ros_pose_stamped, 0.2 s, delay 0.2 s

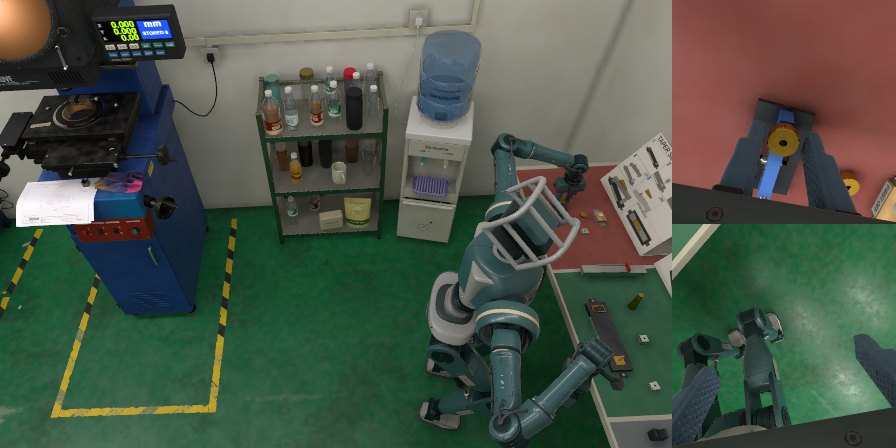R 243 -332 212, 0 1 -100, -21 -98 -1, 110. L 294 564 51, 0 1 -100, 95 30 0, 31. Base. Camera -226 -1044 1654, -18 61 -77, 97 24 -3
right_pose: {position: {x: 0.2425, y: -0.3321, z: 0.2121}, orientation: {x: -0.994, y: 0.107, z: 0.002, w: 0.004}}
right_gripper: {position: 0.1100}
left_pose: {position: {x: 0.2936, y: 0.5636, z: 0.0506}, orientation: {x: -0.593, y: -0.806, z: -0.003, w: 0.005}}
left_gripper: {position: 0.0315}
base: {forward: 0.0000, left: 0.0000, turn_left: 0.000}

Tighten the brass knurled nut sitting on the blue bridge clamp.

left_pose: {position: {x: 0.2933, y: 0.5634, z: 0.0480}, orientation: {x: -0.851, y: -0.525, z: -0.001, w: 0.002}}
left_gripper: {position: 0.0095}
base: {forward: -0.0001, left: 0.0001, turn_left: 0.000}
